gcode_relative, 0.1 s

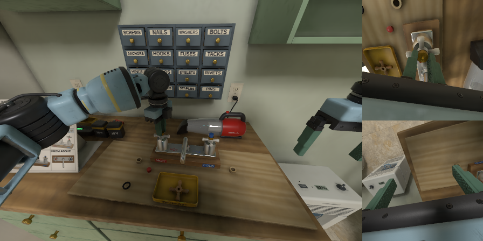R 425 -302 244, -1 0 -100, 0 100 0, 110. L 573 142 149, 0 1 -100, 94 -34 0, 20. Base. Head 7 32. Camera 188 11 454, 84 11 -54, 12 -99 0

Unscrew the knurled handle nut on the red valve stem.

T2 G91 G1 X0.0 Y0.0 Z0.0 A-0.2 B-0.1 C11.9 S0.0
